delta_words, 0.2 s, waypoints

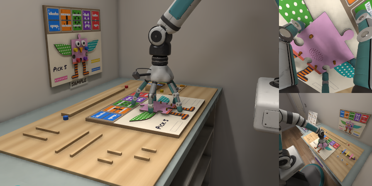R 73 299 929, 0 100 -1, 43 1 90, 132, tips 0 -77 147, 92 -30 144, 43 59 147, -43 59 147, -91 -30 144. Base. Camera 336, 0 27 96, 100 0 0

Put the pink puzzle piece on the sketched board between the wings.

R up 5 tipaway 1 open 1t500499500i500500500m500500500r500500500l500500500 B500500500
